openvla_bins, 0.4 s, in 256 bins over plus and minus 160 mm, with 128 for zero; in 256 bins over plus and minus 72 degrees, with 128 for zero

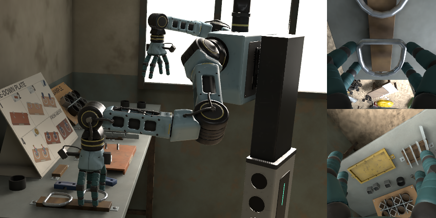R -32 -154 1810, -4 97 24, -56 18 -81, 112, tips 19 -66 131, 19 66 131, -19 66 131, -19 -66 131. L -194 231 1139, -5 97 24, 7 -24 97, 71, tips 19 43 131, 19 -44 131, -19 -42 131, -19 41 131. Base. Camera 546, 4 -97 -24

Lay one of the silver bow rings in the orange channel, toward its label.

128 128 128 128 128 128 255 128 128 128 128 128 128 128 128 128 128 128 128 133 92 183 128 128 128 129 128 128 128 128 128 128 128 128 128 128 128 128 128 128 128
